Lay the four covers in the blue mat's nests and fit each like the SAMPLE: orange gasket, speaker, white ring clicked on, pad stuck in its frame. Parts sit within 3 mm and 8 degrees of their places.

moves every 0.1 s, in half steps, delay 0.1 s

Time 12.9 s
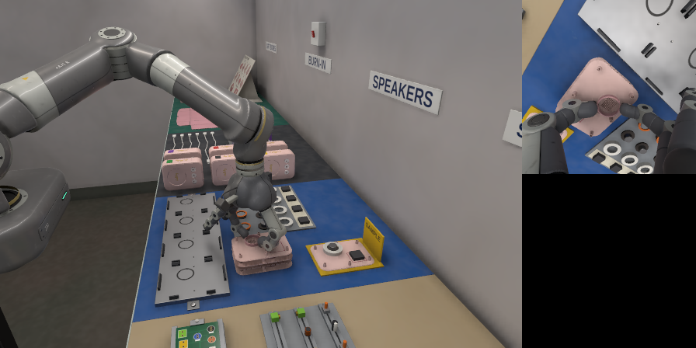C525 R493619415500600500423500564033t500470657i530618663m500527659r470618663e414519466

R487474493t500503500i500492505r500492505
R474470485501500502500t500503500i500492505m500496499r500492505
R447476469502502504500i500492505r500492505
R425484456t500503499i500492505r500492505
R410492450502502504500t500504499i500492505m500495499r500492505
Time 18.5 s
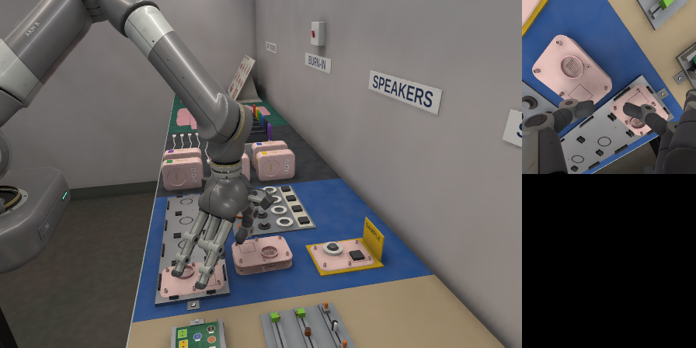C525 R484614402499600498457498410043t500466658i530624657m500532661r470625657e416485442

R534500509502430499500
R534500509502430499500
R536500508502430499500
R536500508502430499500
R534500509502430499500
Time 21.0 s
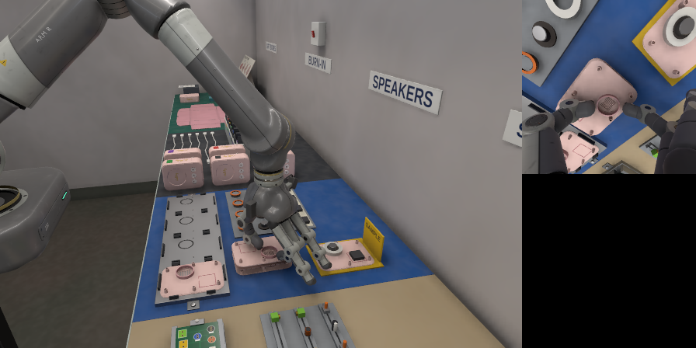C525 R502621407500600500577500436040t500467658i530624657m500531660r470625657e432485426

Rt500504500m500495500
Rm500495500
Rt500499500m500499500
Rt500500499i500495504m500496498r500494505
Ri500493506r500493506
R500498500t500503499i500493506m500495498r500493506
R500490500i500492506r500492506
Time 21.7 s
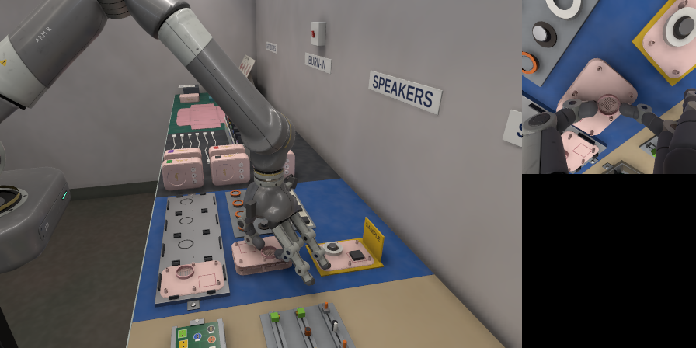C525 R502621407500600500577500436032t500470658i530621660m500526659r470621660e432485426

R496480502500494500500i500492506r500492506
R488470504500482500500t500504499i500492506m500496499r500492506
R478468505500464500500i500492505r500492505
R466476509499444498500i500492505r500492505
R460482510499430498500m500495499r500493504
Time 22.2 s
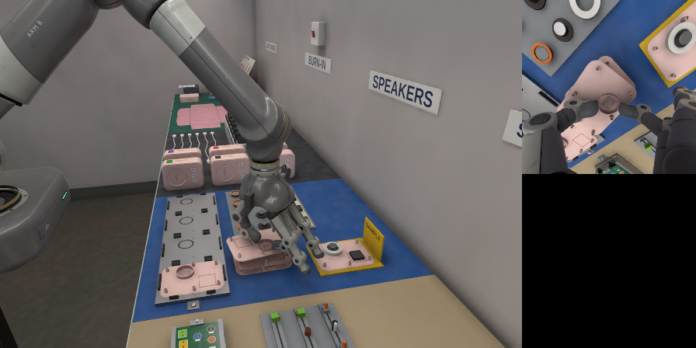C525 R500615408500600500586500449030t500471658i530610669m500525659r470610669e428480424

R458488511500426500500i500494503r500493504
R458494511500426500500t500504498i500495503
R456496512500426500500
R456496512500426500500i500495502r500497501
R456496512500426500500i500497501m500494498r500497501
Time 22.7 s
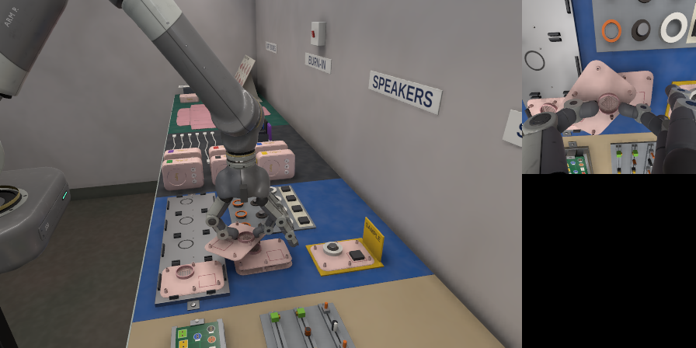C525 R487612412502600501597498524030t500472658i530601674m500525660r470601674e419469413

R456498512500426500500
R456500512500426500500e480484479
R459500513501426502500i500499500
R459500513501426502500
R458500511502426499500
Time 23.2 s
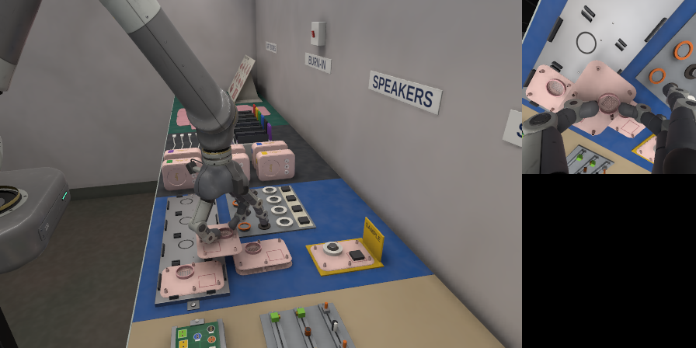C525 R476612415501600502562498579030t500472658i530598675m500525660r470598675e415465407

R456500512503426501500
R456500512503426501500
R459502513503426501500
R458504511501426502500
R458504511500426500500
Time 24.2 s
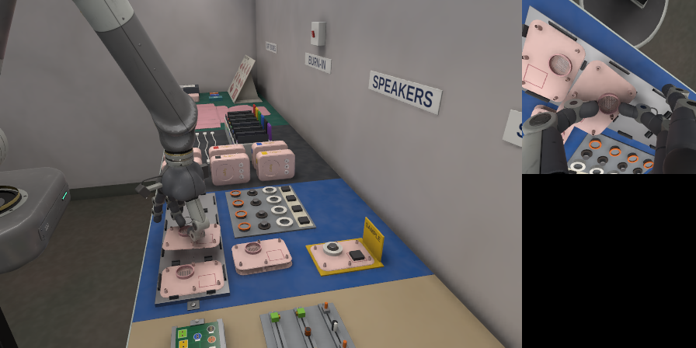C525 R452616422496600503429495571030t500472658i530597675m500525660r470598675e413462398

Re507506510
R497502499
hold
hold
R501508502500502500500
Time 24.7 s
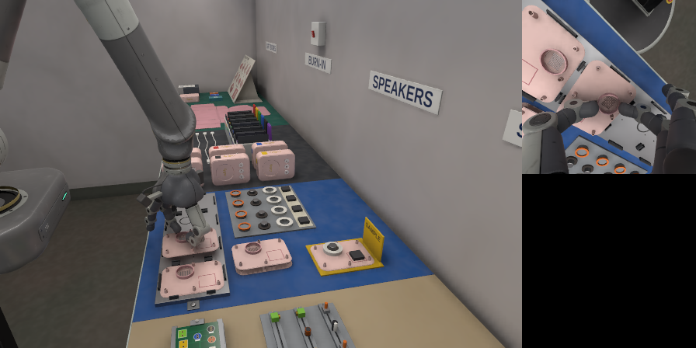C525 R451619422495600503425494566030t500472658i530597675m500525660r470598675e414462399

R502518504502504499500
R502518504502506499500
R501514502500506500500
R501510502
R501506502
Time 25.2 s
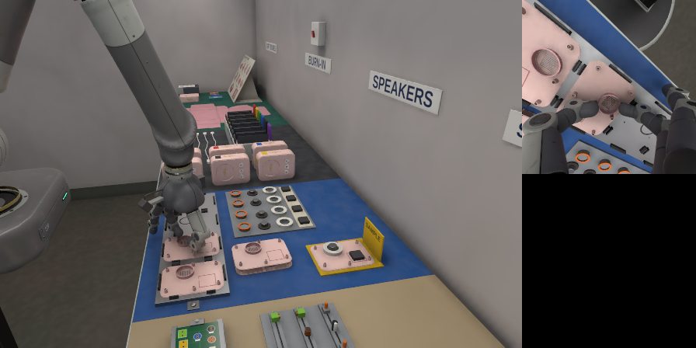C525 R452623423496600504428494569030t500472658i530597675m500525660r470598675e417464400

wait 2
Rt500502500m500497499
Rt500500501m500499500
Rt500498500m500502500
Rt500497500m500503500
Rt500495500m500505500
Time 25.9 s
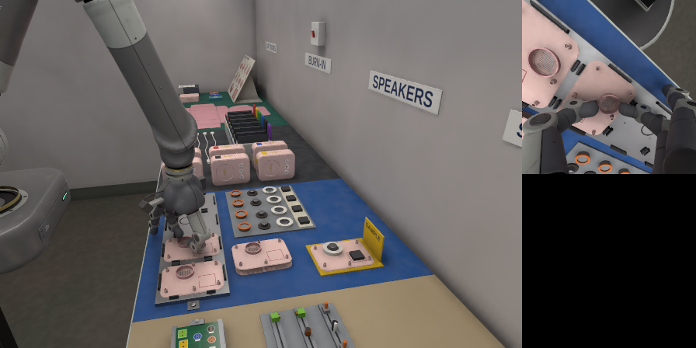C525 R452623423496600504428494569031t500471658i530597675m500526661r470598674e418465400

Rt500494500i500508496m500507500r500506497
Ri500517490m500505500r500513493
Rt500497500i500520488r500518489
Ri500518488r500520486
Ri500513491m500500499
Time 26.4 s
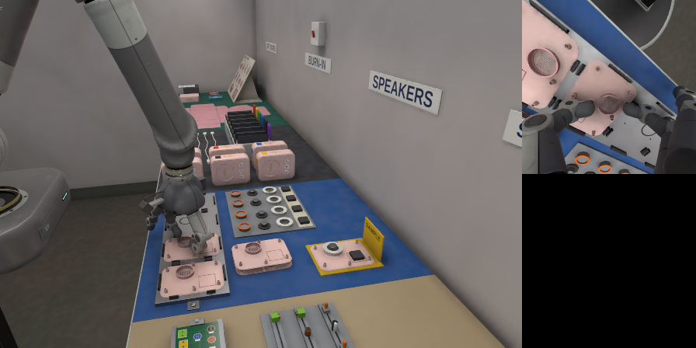C525 R452623423496600504428494569044t500466658i530614665m500533661r470612667e418465401

R502492499500504500500i500508494r500509493
R504478498500510500500
R512470496500524500500i500501499r500502498
R520476496500544500500
R531484495500562500500
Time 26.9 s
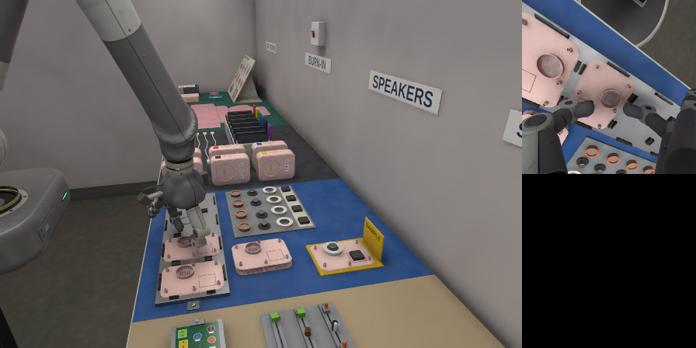C525 R454618423497600505443494582044t500465658i530623659m500532660r470623659e414462400

R534490496500570500500i500502498r500503497
R533494494500572500500i500503497
R535496493500572500500
R535496493500572500500r500505496
R535498493498572501500
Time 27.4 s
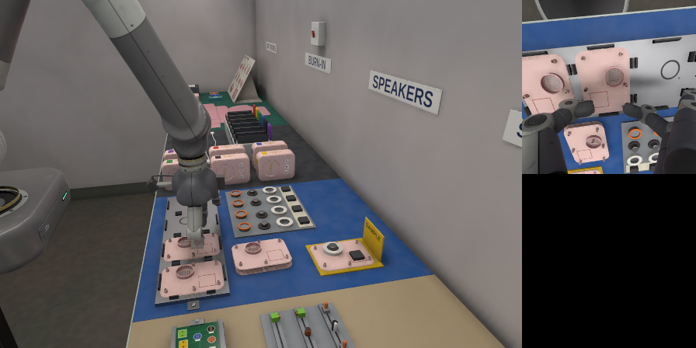C525 R463616421500600506502494600044t500465658i530622659m500532660r470622660e414463402

R535498493498572501500i500504496r500503497e503508530
R533498494499572498500
R534498496499572498500
R533498494500572500500
R535500493500572500500r500499501
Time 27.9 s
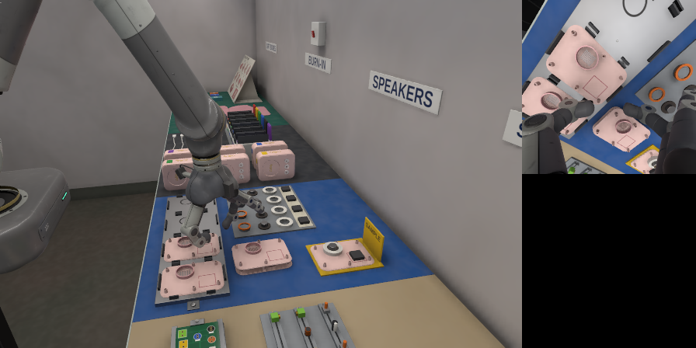C525 R473616419503600504567495574044t500465658i530622659m500532660r470625656e415465409

R535500493499572498500
R536500495499572498500
R534500496500572500500
R533500494500572500500e507524546
R535500493500572500500
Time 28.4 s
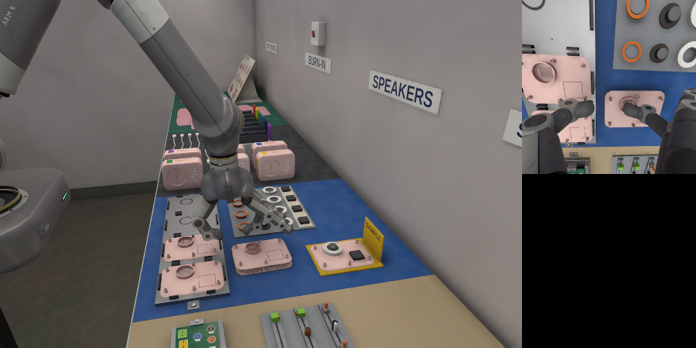C525 R483616417505600501600495505044t500465658i530622659m500532660r470624657e417471421

R536502495500572500500
R536504495500572500500
R531506495499564498500
R525508496499552498500
R517508498500534500500
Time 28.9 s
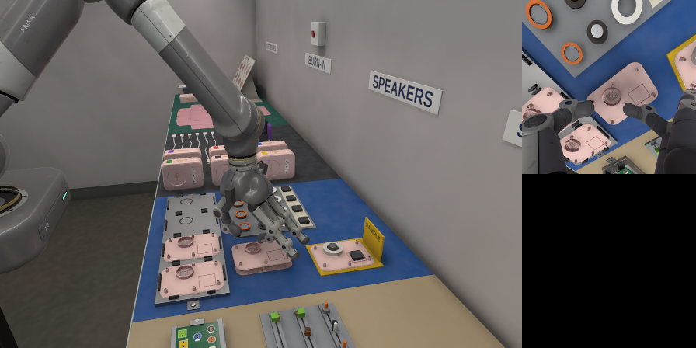C525 R492617416504600497583495444044t500465658i530622659m500532660r470624657e420479432

R508504498500514500500
hold
hold
hold
R498512501
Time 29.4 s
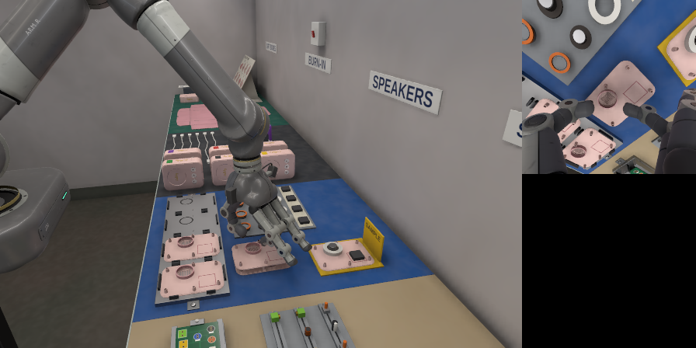C525 R493618415504600497579495439044t500465658i530622659m500532660r470624657e421480433

R497524499
R497524499
R497518499500498500500
R499512498
R500510500
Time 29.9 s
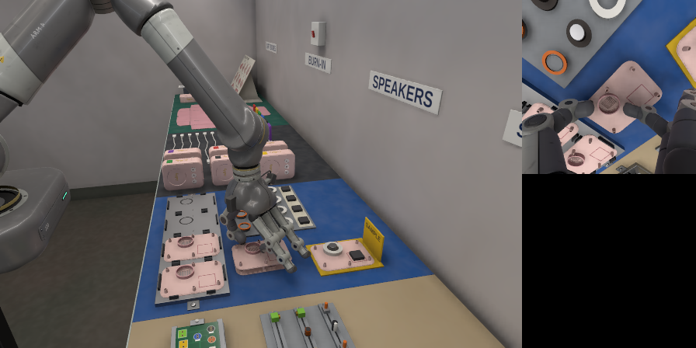C525 R493623415504600497580495440044t500465658i530622659m500532660r470624657e423482433

hold
hold
hold
Rt500506500i500503498m500496500
Rm500495500
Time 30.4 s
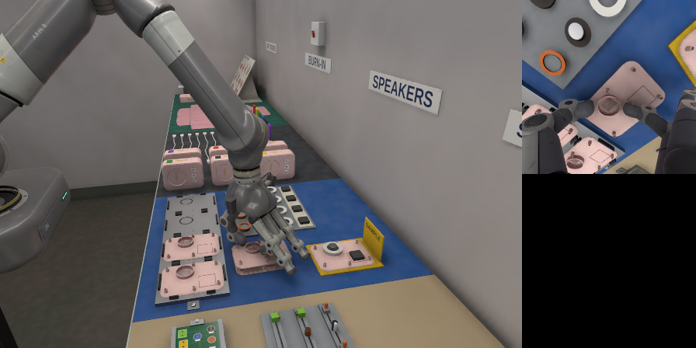C525 R493624415504600497580495440044t500465657i530622659m500532660r470624657e424483433

hold
Rt500504500m500495500
Rm500501500
Rt500499500
Rt500499500i500499501m500497499r500499501
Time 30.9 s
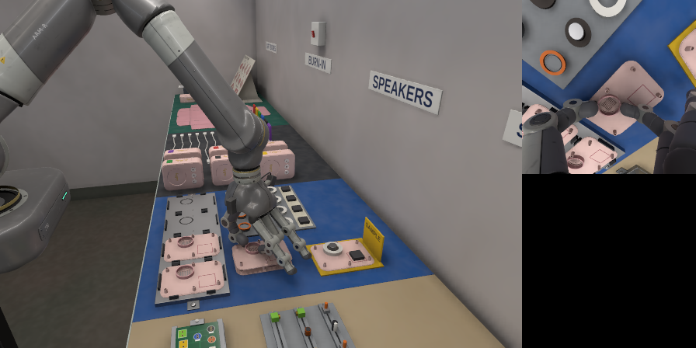C525 R493624415504600497580495440035t500471658i530625657m500529660r470624657e424483433

Rt500500499i500493506m500494498r500493505
R499500498t500501499m500493498r500493506
R500494500i500492506r500492506
R498484501t500503499i500492506r500492506
R491474509i500492506r500492506
R482466521t500504499i500492505r500492505
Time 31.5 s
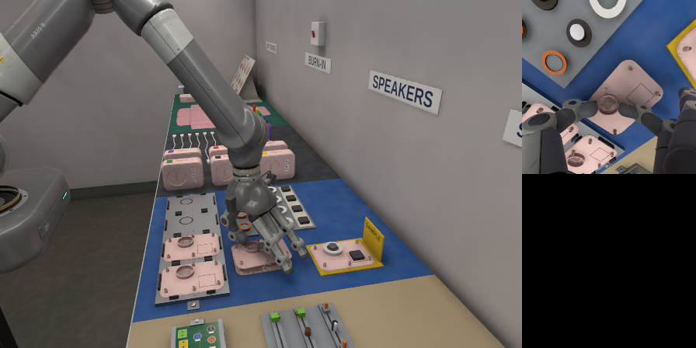C525 R493622415504600497580495440031t500471657i530616664m500525659r470615664e423482433

R463468545i500492505m500496499r500492505
R442476569500502500500i500492505r500492505e433482527
R432484581i500492505m500495499r500492505
R429492583i500492505r500492504
R430496582
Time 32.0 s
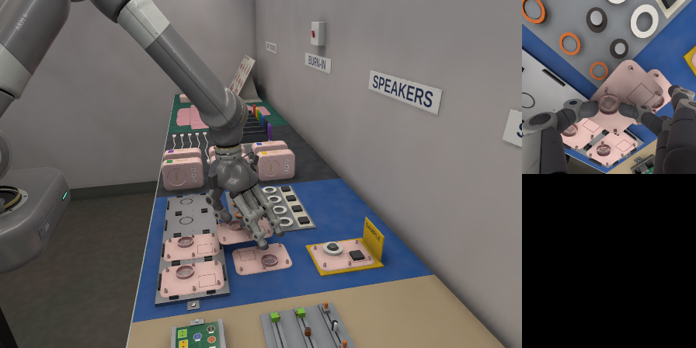C525 R479615432505600497579495439030t500471657i530603672m500525660r470603673e404475439

R430498582
R430500582499502503500
R430500582
R431502584
R430502585502500499500e437508522
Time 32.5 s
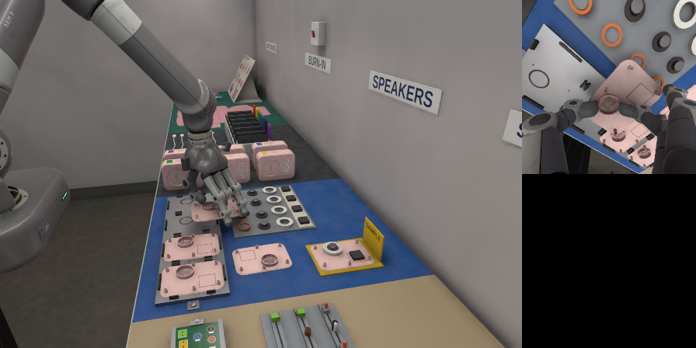C525 R461614453504600496579495439030t500471657i530599675m500525660r470598675e390475444

R430506582502502499500
R433510579
R450522560
R468530537
R484520517
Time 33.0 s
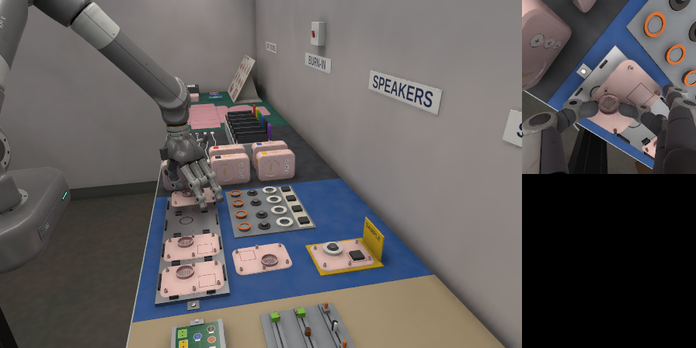C525 R443617475505600497578494438030t500471657i530599675m500525660r470598675e375479450

hold
hold
hold
R500512500500504500500
R498520501500508500500
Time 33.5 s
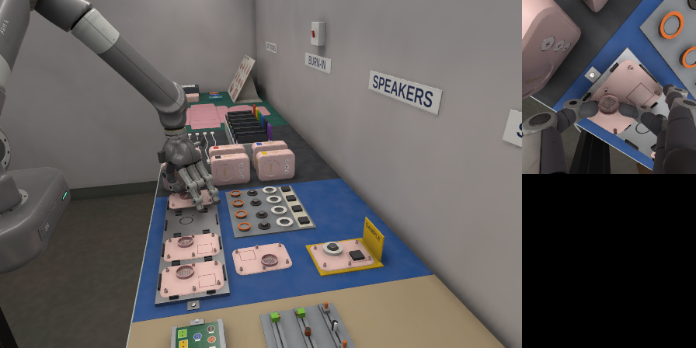C525 R441620477504600497578495438030t500471657i530599675m500525660r470598675e375480452

R498518501
R500510500500502500500
R500506500
hold
hold
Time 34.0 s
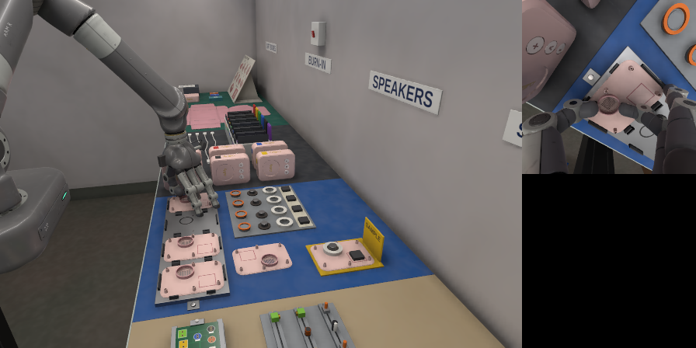C525 R441623477504600497575494435031t500472657i530599675m500526660r470598674e375482454

Rt500502500m500497499
Rt500500501m500499500
Rt500498500m500501500
Rt500497500m500503500
Rt500495500m500505500
Rt500494501i500506497m500507501r500506497
Rt500494501i500508495m500505500r500518489
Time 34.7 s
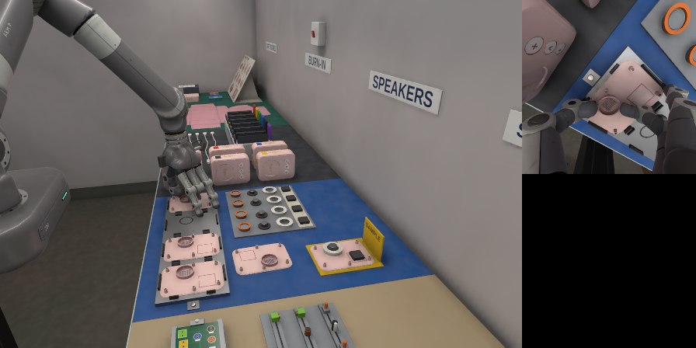C525 R441623477505600496575494435036t500469657i530599675m500529660r470599674e375483454

Rt500494501i500519487r500517490
Ri500517488m500501500r500517488
Rt500494502i500516488r500511491
R501494497i500509492r500508493
R504478495i500505495r500505496
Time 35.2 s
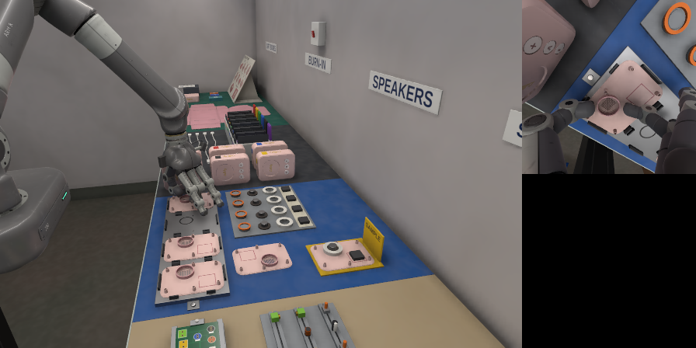C525 R441623477504600497576495435044t500465657i530620660m500533660r470620660e375482453

R517470482t500499501
R537474458t500502500i500502499r500502499
R556482439500502500500i500501500
R564488430500504500500t500503499
R565492427
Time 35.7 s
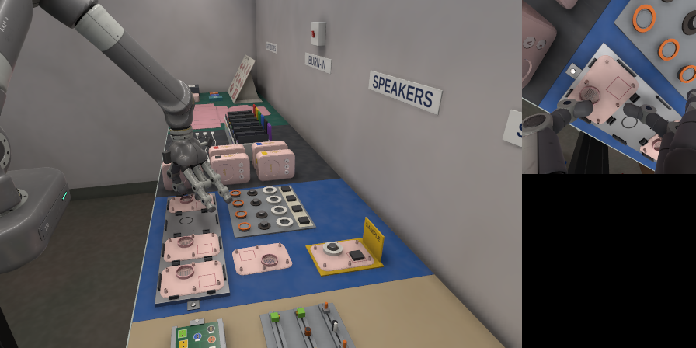C525 R449617469504600497575495434046t500463658i530625656m500533660r470625656e380478449

R567496426
R567496426498502501500t500501500e552502491
R567498426e552504491
R565498427500502500500e555504484
R567500426
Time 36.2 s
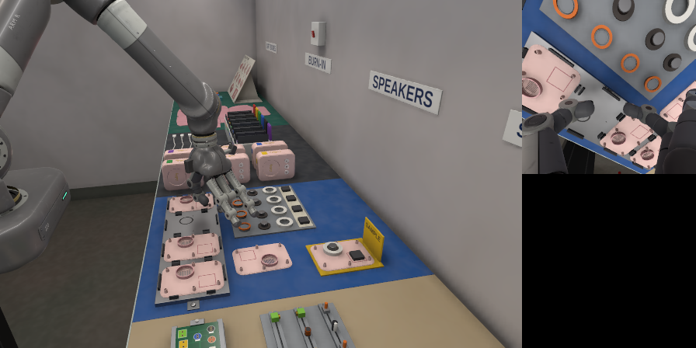C525 R467616448503600496574495433044t500465658i530624657m500533660r470625657e395477445

R567500426499504498500
R567500426
R567500426
R567502426500502500500
R567504426
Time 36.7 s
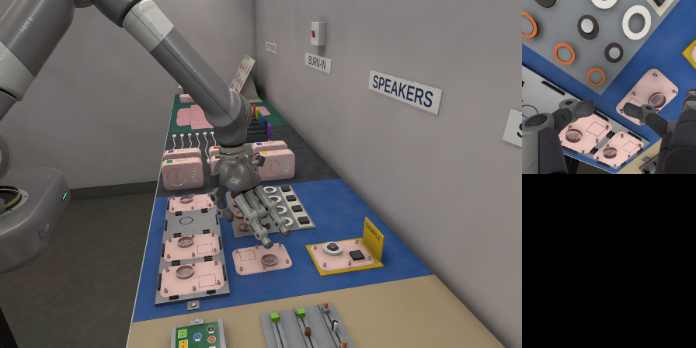C525 R488616425503600496572495431044t500465658i530624657m500533660r470625657e416480437

R565508427500502500500
R555512437501504497500
R539522454
R522520477
R510510493
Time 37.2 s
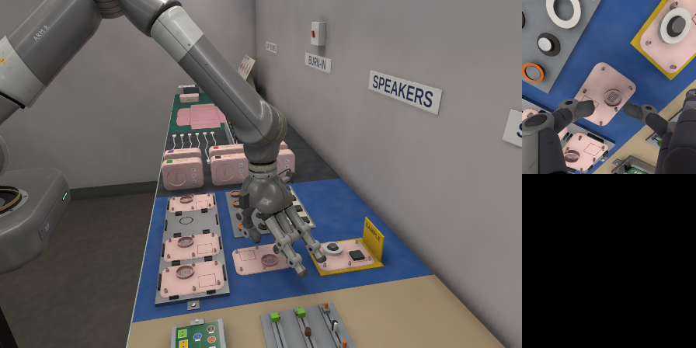C525 R502620409503600497571495430044t500465658i530624657m500533660r470625657e429486431

hold
R497498499500500500500
hold
R500500500
R500506500
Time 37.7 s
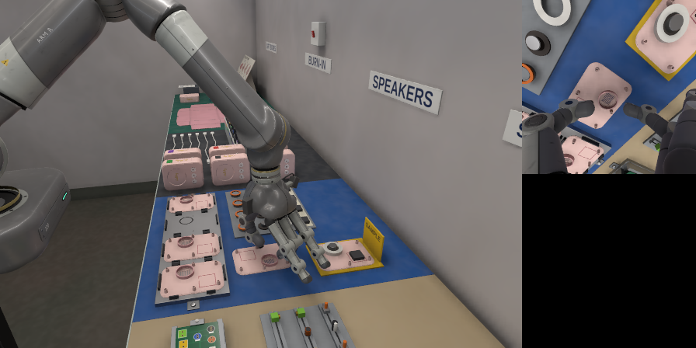C525 R503621408504600497571495430044t500465658i530624657m500533660r470625657e429486431

R499518498
R496524497
R496522497e506512508
R496516497
R499510498
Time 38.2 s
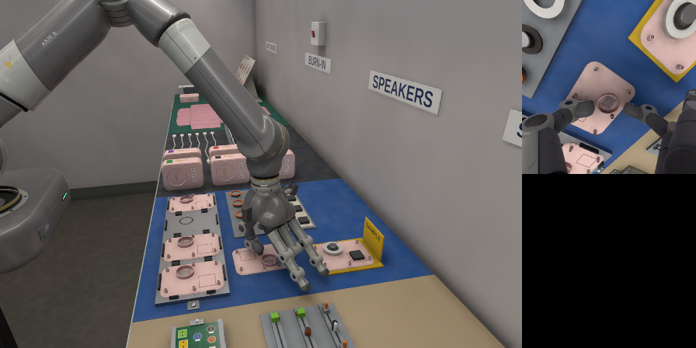C525 R502625408504600496571495430044t500465658i530624657m500533660r470625657e431488432

R500506500
hold
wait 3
Rt500506500m500495500
hold
Rm500495500
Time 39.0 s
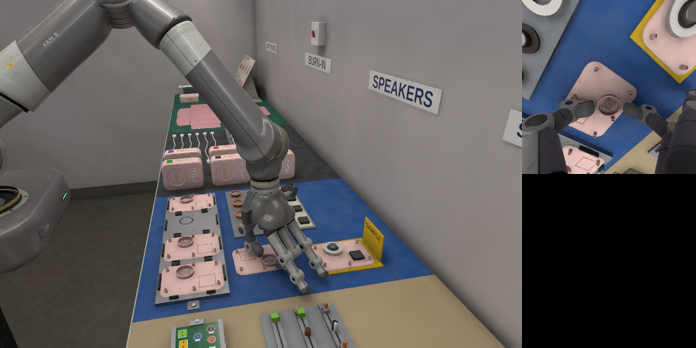C525 R502626408504600497571495430043t500466658i530624657m500532660r470625657e432489432

Rt500504500m500495500
Rm500495500
Rt500498500m500499500
Rt500500499i500499501m500497498r500498501
Rt500501499i500495504m500496498r500494505
R500498500i500492506r500493506
R500492500t500503499i500492506m500496499r500492506
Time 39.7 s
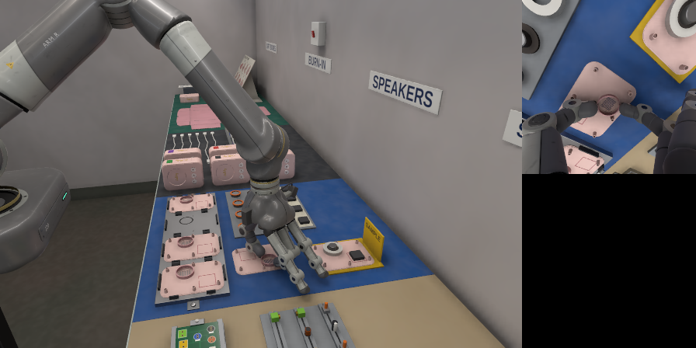C525 R502626408504600497571495430032t500470657i530623658m500526659r470622659e432489432

R498480501500496500500i500492506r500492506
R496468502500494500500t500503499i500492505m500496499r500492506
R489460508500482500500i500492505r500492505
R475460518500460500500t500504499i500492505r500492505
R464466526500442500500i500492505r500492505
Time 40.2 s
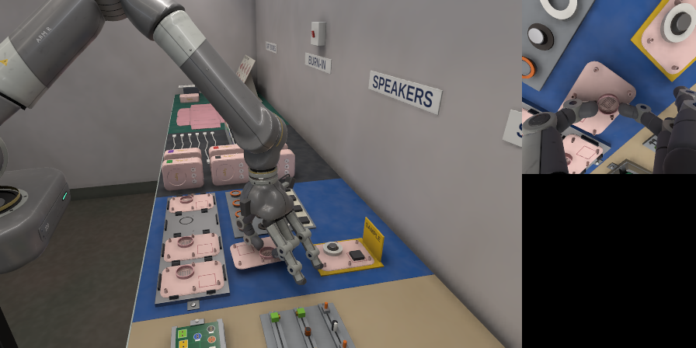C525 R500619409504600497579495439030t500471657i530609668m500525659r470609669e426482429

R458478531500434500500i500493504m500495499r500492505
R456486532498430501500i500492504r500492504
R456490532498430501500
R456492532500430500500
R456496532500430500500
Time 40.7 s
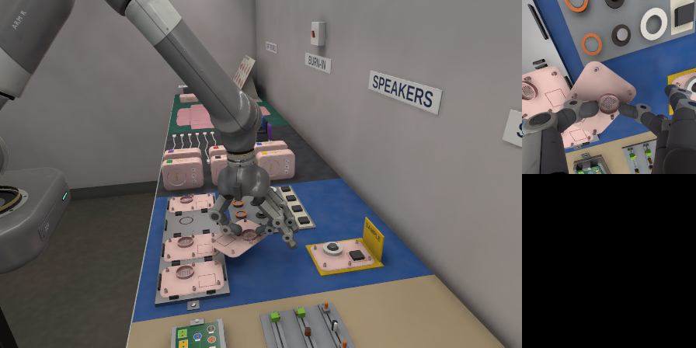C525 R490614417506600499600494493030t500472658i530600674m500525660r470599674e418473423

R454496533500430500500
R455496535501430502500e482480478
R457498534501430502500e485484481
R456500532500430500500e487486480
R456498532502430499500e489486479
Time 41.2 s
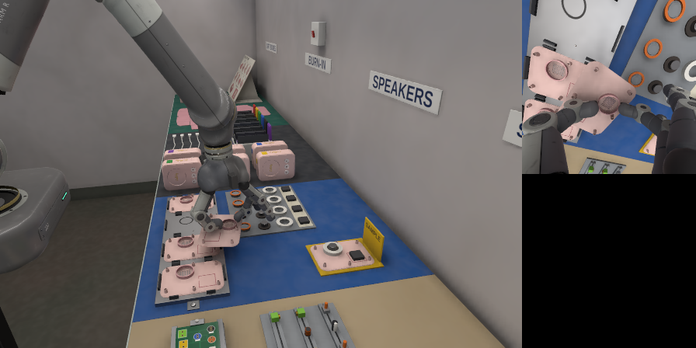C525 R477613427505600503581494558030t500472658i530598674m500525660r470598675e413467416

R456498532503430501500
R456500532501430502500
R457500534500430500500
R457500534500430500500
R456502532501430502500
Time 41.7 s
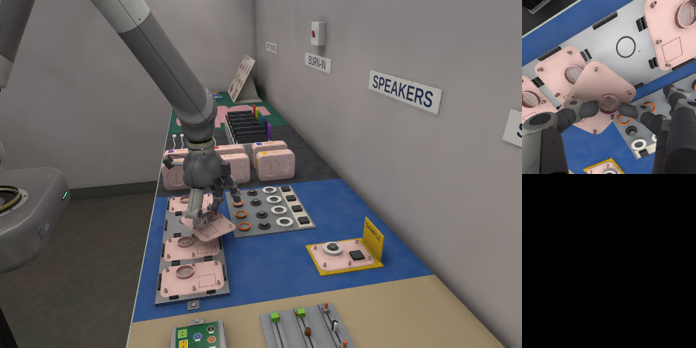C525 R464613437502600507518493598030t500472658i530598674m500525660r470598674e410463410

R457502534501430502500
R457504534501430502500
R456506532501430502500
R458510531501432502500
R465516528501442502500
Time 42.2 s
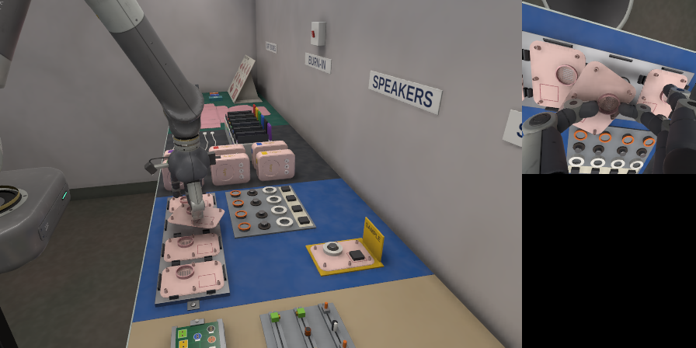C525 R453614446497600506458493590030t500472658i530598674m500525660r470598674e410463409

R475526520501460502500e512512518
R485524510503480501500
R495510503502492499500
hold
R500500500
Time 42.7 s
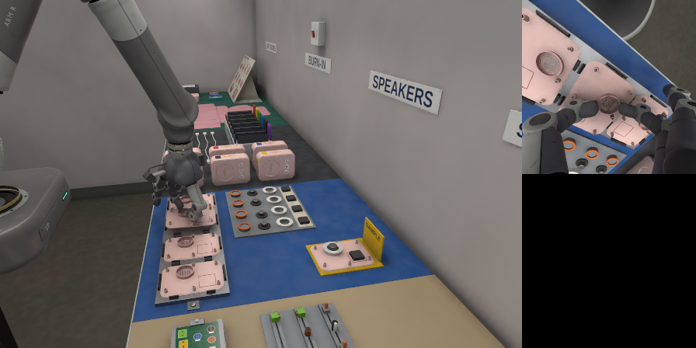C525 R447619450495600506430492571030t500472658i530598674m500525660r470598674e412465412

hold
hold
R500508500
R500518500
R501520497
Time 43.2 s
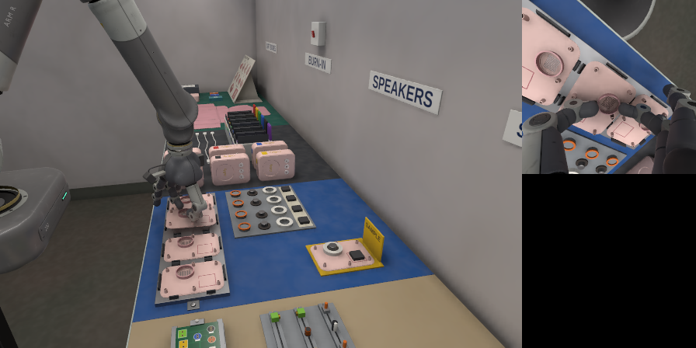C525 R446619450495600506430492571030t500472658i530598674m500525660r470598674e413465413

R499514498
R499510498
R500508500
hold
hold
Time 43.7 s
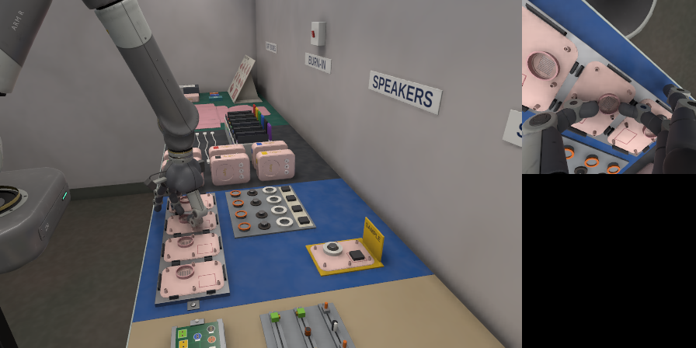C525 R447623450495600506430492571030t500472657i530598674m500525661r470599674e416467414

Rt500502500i500499501m500495498r500499501
Rt500501500m500498499
Rt500499500i500501500m500501500r500500499
Rt500498500i500500499m500502500r500500499
Rt500496500m500504500
Rt500496500m500504500
Ri500501500r500499501
